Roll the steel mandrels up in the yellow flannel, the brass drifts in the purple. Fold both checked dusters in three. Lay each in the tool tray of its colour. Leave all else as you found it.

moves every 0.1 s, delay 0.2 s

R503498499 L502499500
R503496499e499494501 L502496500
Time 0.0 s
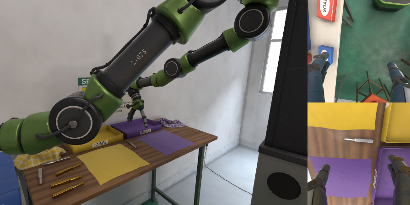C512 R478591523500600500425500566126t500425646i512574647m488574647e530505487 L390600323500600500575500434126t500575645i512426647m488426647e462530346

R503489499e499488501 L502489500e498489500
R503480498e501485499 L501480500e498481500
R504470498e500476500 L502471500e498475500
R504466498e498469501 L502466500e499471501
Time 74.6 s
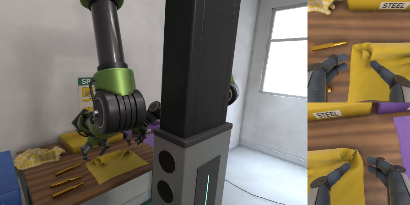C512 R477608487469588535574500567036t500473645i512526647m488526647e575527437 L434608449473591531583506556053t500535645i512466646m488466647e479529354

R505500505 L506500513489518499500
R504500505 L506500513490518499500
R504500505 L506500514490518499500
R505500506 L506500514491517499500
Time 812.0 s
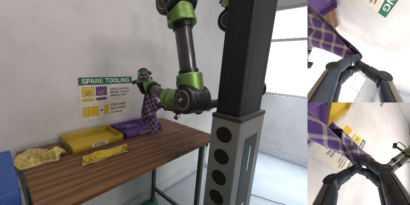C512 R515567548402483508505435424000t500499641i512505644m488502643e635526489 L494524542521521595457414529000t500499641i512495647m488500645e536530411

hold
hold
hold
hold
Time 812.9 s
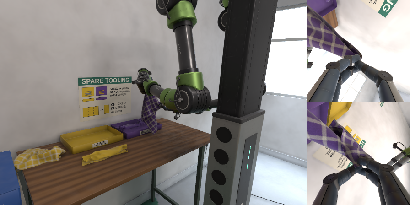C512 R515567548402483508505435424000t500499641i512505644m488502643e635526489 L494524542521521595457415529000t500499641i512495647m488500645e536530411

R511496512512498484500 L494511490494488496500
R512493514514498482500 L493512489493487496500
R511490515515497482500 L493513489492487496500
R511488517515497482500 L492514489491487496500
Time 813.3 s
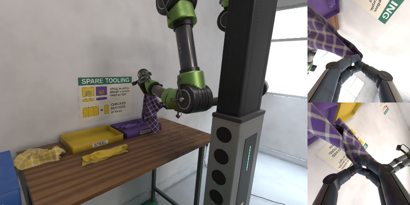C512 R517567551400496505498443418000t500499641i512505644m488502643e635525484 L492526539512526596451417528000t500499641i512494647m488500645e537528407

R510485517515496482500 L493515490489488496500
R508483517515496482500 L493515490489489496500
R507482515515495482500 L494514491488490497500
R505482513516493482500 L494514491488491497500
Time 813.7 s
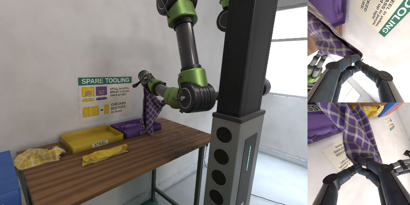C512 R520563556401516501492458410000t500499641i512505644m488502643e632525479 L489531536501536593444423530000t500499641i512494647m488500645e537527402

R504481511516492482500 L495513493488492497500
R502481510516491482500 L496513493488493497500
R501480509516491482500 L497512494487494497500
R500479509516490482500 L497512495487495497500
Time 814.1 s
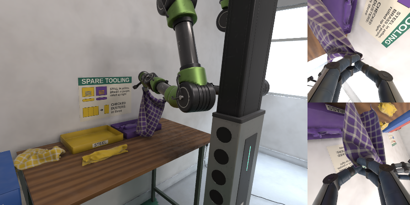C512 R522557560408538498493478403000t500499641i512505644m488502643e629525479 L487537533493549587438430535000t500499641i512494647m488500645e535526400

R500477508516489483500 L497512496486496497500
R499476507516489483500 L498512496486496497500
R498478506515490484500 L498510496487497497500
R497480505514491486500 L500509496489498497500
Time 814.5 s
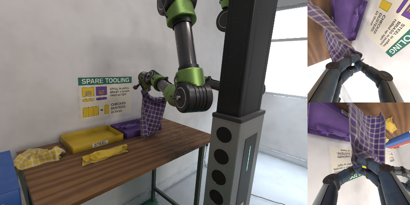C512 R522551562416554496501493400000t500499641i512504644m488502643e626528483 L486540532491560579435436541000t500499641i512494647m488500645e533527400

R498484503511493490500 L500507497491499498500
R499488502508495493500 L501505498493500499500
R499492501504497496500 L501502499496500499500
R500495500502498498500
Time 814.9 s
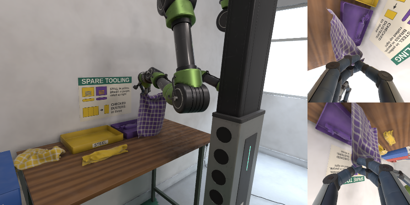C512 R522546563424565497509506401000t500499641i512504644m488502643e624530487 L485543531491569572432443546000t500499641i512494647m488500645e532528402

hold
L500500500
hold
R500500500
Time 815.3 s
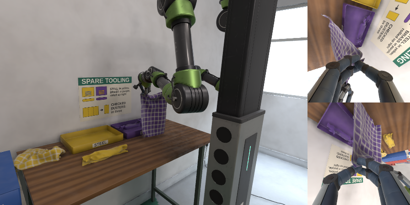C512 R522545564426567497511507401000t500499641i512504644m488502643e623530488 L486543531492570571432444547000t500499641i512494647m488500645e532528403

hold
hold
hold
hold
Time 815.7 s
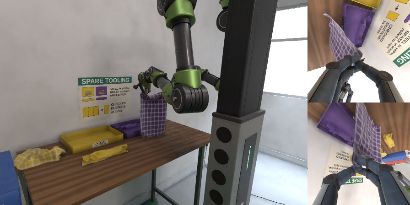C512 R521545564426567497511507401000t500499641i512504644m488502643e623530488 L485544531492570571432444547000t500499641i512494647m488500645e532528403

hold
hold
hold
hold
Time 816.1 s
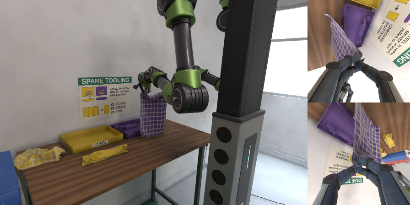C512 R521545564426567497511507401000t500499641i512504644m488502643e623530488 L485544531492570571432444547000t500499641i512494647m488500645e532528403

hold
hold
hold
hold
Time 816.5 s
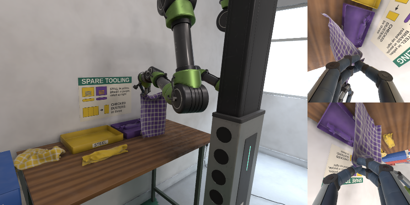C512 R521545564426567497511507401000t500499641i512504644m488502643e623530488 L485544531492570571432444547000t500499641i512494647m488500645e532528403

hold
hold
hold
hold
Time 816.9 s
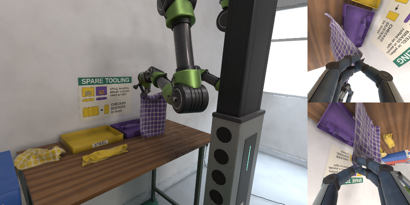C512 R521545564426567497511507401000t500499641i512504644m488502643e623530488 L485544531492570571432444547000t500499641i512494647m488500645e532528403

hold
hold
hold
hold
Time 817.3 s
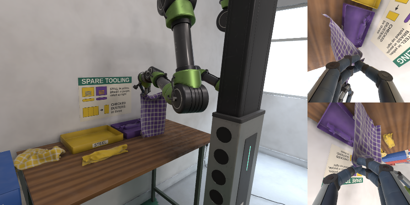C512 R521545564426567497511507401000t500499641i512504644m488502643e623530488 L485544531492570571432444547000t500499641i512494647m488500645e532528403

hold
hold
hold
hold
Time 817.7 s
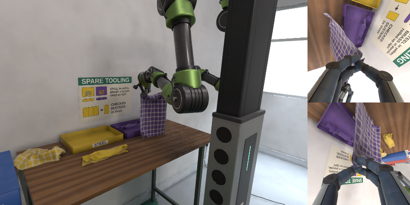C512 R521545564426567497511507401000t500499641i512504644m488502643e623530488 L485544531492570571432444547000t500499641i512494647m488500645e532528403

hold
hold
R495501508503501499500 L494503505
R490503515504502499500 L487507511
R490510515504503498500 L485517513499500500500
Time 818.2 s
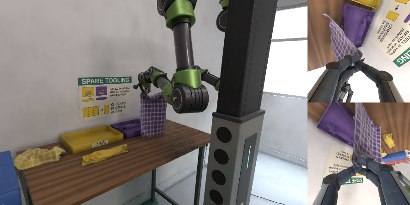C512 R521545564426567497511507401000t500499641i512504644m488502643e623530489 L485544531492570571432444547000t500499641i512494647m488500645e532528403

R495518509501503497500 L489524510498500499500
R506520496498502496500 L501526498496500497500
R517518483496501495500 L513523485495500495500
R526514473495500494500 L524518474494500494500
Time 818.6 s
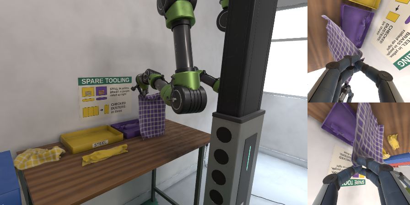C512 R519549568427569501509510401000t500499641i512504644m488502643e621531491 L481549535492571570432445548000t500499641i512494647m488500645e531530408

R531513467494500494500 L530514468494500494500
R531515467494500494500 L531515467494500494500
R529519469495500495500 L529518468494500495500
R526523472495500495500 L527522471494500495500
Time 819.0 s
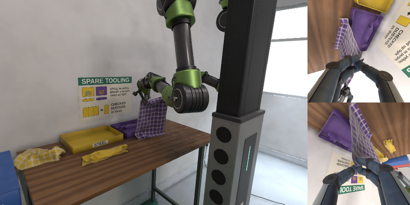C512 R526554560432573497508504400000t500499641i512504644m488502643e629528485 L488555527497576565429452551000t500499641i512495647m488500645e533526399

R525526473494500495500 L526525472494500495500
R524528474493500494500 L525527474494500494500
R524529474493500494500 L524529474494500494500
R523530475493499493500 L523530475493500494500
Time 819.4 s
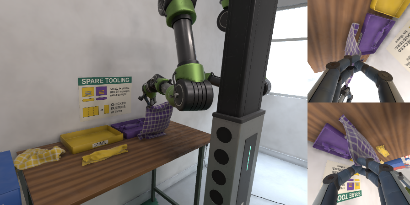C512 R535561551436576493508497400000t500498641i512504644m488502643e637523479 L497562517501580560426460554000t500499641i512495647m488500645e531522390

R523531475493499493500 L523530475493500494500
R523531476493499493500 L523530476493500493500
R521529477494500494500 L522530477493500493500
R516522484495500495500 L516522484
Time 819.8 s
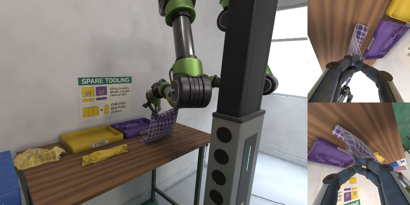C512 R543572541442580485508488401000t500498641i512504644m488502643e642519476 L505573508507584554423470557000t500499641i512495647m488500645e526518384

R508512491
hold
hold
R500500500500500500500
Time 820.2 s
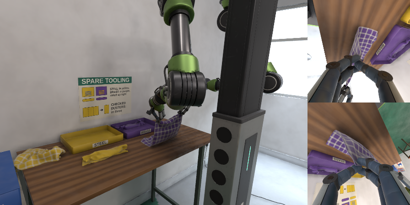C512 R547577537445582482508483402000t500498641i512504644m488502643e644517475 L509578504510586550422475558000t500499641i512495647m488500645e523517381

hold
hold
hold
hold
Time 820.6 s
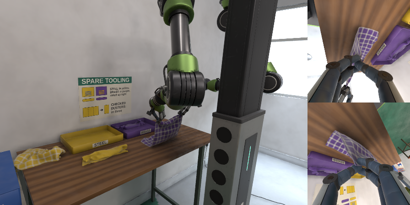C512 R547577537445582482508483402000t500498641i512504644m488502643e644517475 L509579504510586550422476558000t500499641i512495647m488500645e523517381

L500500501
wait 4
R497495505501500501500 L496494504501500501500
R492489510503500503500 L491488509502500503500
R485479517505500505500 L484479517505500505500
R480473522506500506500 L480474522506500506500
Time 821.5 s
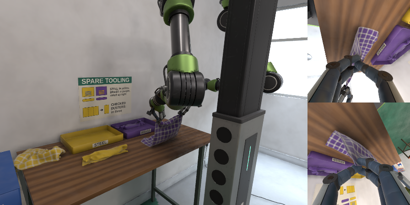C512 R546577537445581482508484402000t500498641i512504644m488502643e643518475 L509578504510586551422475558000t500499641i512495647m488500645e524518382

R476468526507500507500 L476470526507500506500
R474467528507500507500 L474468528507500507500
R473468529507500507500 L473468528507500507500
R472468530507500506500 L472468528507500507500
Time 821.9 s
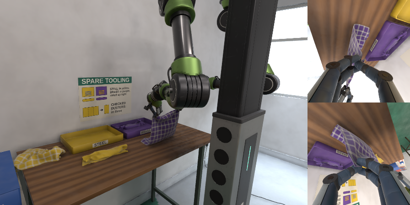C512 R539567545439578489509492401000t500498641i512504644m488502643e639521477 L502568512504582557424466556000t500499641i512495647m488500645e529520387

R472468530507500506500 L472469529507500506500
R472468530507500506500 L472469530507500506500
R472470531506501506500 L471471530507500506500
R471472531506501506500 L471473530506500506500
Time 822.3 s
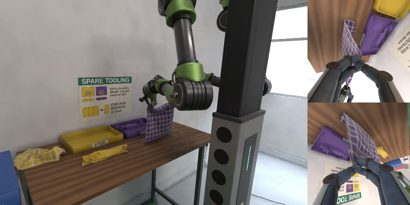C512 R532558554435575494509499400000t500499641i512504644m488502643e631526483 L494560521500578562427458553000t500499641i512495647m488500645e532525396

R470475532507500506500 L470476531506500506500
R470478532507500507500 L470479532507500506500
R471482531507500506500 L471482530507500506500
R474485528506500506500 L474486527506499506500
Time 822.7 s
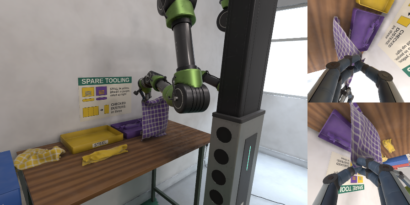C512 R522549565430571499508507401000t500499641i512504644m488502643e623531490 L485551531495574567430449550000t500499641i512495647m488500645e532529407

R480489522505500505500 L480490521505499505500
R486493516 L486493515
R492496509 L492495508503500502500
Rt500514492
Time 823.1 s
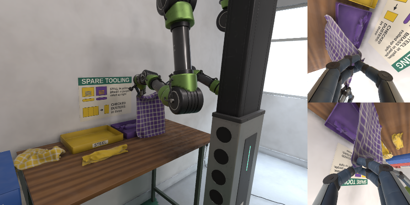C512 R514545574426567503508514401000t500499641i512504644m488502643e616533496 L477547540490569572433442546000t500499641i512495647m488500645e529532415

R500498500501500501500
hold
Ri500486493m500488494
hold
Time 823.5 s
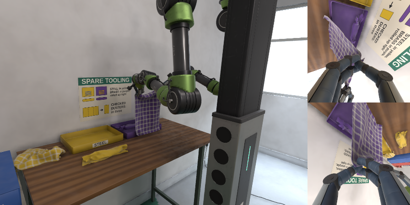C512 R513544575425566504508515401000t500499641i512505644m488502643e615533497 L475546542490567573433441545000t500499641i512495647m488500645e529532416

hold
hold
L501500498
hold
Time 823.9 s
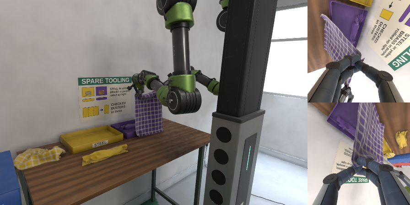C512 R513544575425566504508515401000t500499641i512505644m488502643e615533497 L475546542490567573433441545000t500499641i512495647m488500645e529532416

hold
hold
hold
hold
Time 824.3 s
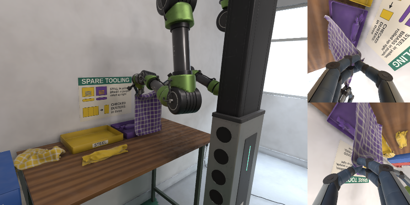C512 R513544575425566504508515401000t500499641i512504644m488502643e615533497 L475546541490567573433441545000t500499641i512495647m488500645e529532415

hold
hold
hold
hold
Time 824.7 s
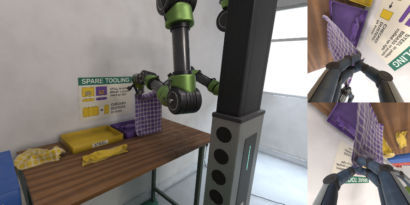C512 R513544575425566504508515401000t500499641i512505644m488502643e615533497 L475546541490567573433441545000t500499641i512495647m488500645e529532415

hold
hold
hold
hold
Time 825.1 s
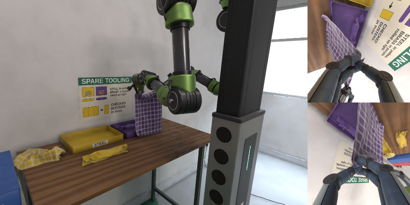C512 R513544575425566504508515401000t500499641i512505644m488502643e615533497 L475546541490567573433441545000t500499641i512495647m488500645e529532415

hold
hold
hold
hold
